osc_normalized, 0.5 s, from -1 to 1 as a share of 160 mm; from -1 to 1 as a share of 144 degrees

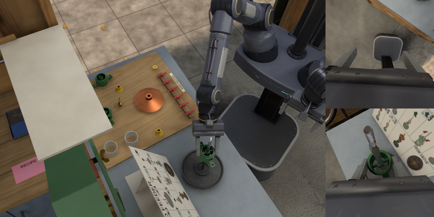R 660 -36 180, 49 42 -76, 65 -76 0, 57. L 413 162 301, 0 0 -100, 0 -100 0, 110. Base. Camera 1156 147 1306, -41 -33 -85, -62 78 0

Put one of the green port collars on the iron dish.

[-0.001, 0.002, -0.500, 0.000, 0.000, 0.000, 0.15, 0.000, 0.000, 0.000, 0.000, 0.000, 0.000, -1.00, 0.000, 0.000, 0.000]
